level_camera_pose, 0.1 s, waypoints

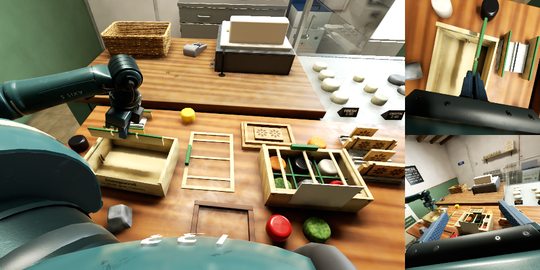R 472 190 51, -36 7 93, 93 5 36, 110. L -231 411 405, -31 95 6, 17 -1 99, 4. Base. Head 30 46. Camera 1399, 0 72 70, 100 0 0
R618548263464507593593505536110 L442603351469595506517499599004 B500500500 E500500

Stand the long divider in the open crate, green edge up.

L445604343470595505518500598000
